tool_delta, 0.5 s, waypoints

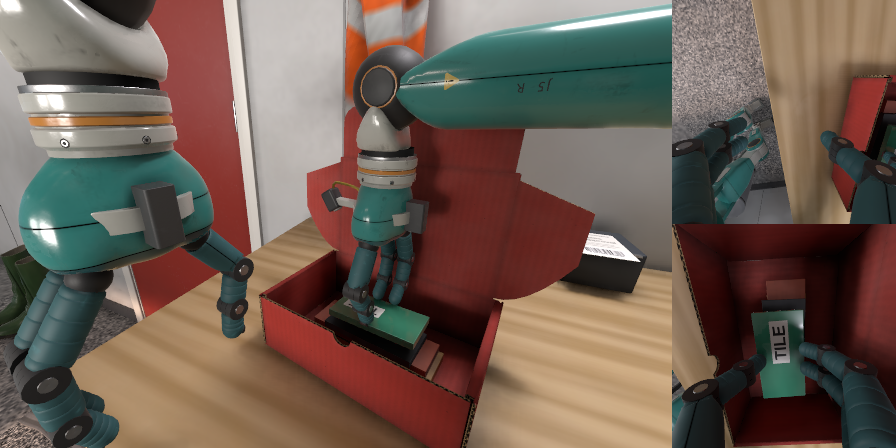R 51 211 296, 0 100 0, 58 0 81, 36, tips 0 -28 145, 12 24 147, -12 25 146. L -117 163 159, 1 100 1, 58 -1 81, 80, tips 0 49 145, 12 -48 146, -12 -48 147. Base. Camera 290, 0 35 94, 100 0 0

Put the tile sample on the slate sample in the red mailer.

R500506520500501501485t500523492i500479493m500484495 L500500500t500501500i500499500m500499500 B500500500
